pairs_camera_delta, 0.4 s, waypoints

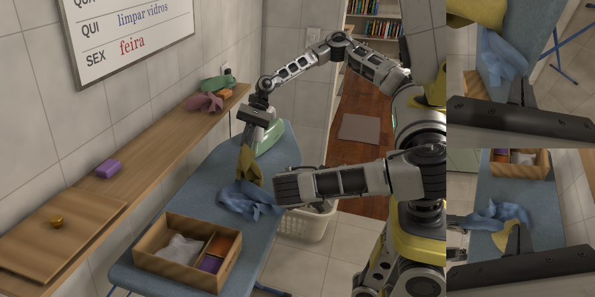R 70 -18 1216, -35 93 -11, -94 -34 8, 2. L 215 183 1178, -76 46 46, 62 74 27, 2. Base. Camera 1653, -2 -87 -50

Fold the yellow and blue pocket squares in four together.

R: position x=+2 y=+1 z=+0 rotation rx=+0.6 ry=-0.6 rz=+0.1 grip=-1 | L: position x=+3 y=+1 z=+2 rotation rx=-0.1 ry=+0.0 rz=-0.1 grip=+2
